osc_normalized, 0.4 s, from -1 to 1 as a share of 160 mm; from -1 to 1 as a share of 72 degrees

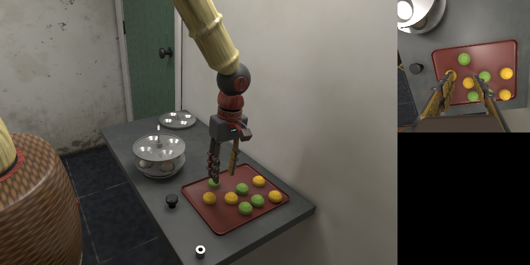R 560 -216 855, -1 1 -100, 97 -25 -1, 48. Base. Camera 87 -620 1323, 59 64 -49, 75 -66 4

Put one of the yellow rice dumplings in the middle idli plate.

[0.022, -0.203, -0.180, -0.004, 0.001, -0.188, 0.28, 0.000, 0.000, 0.000]
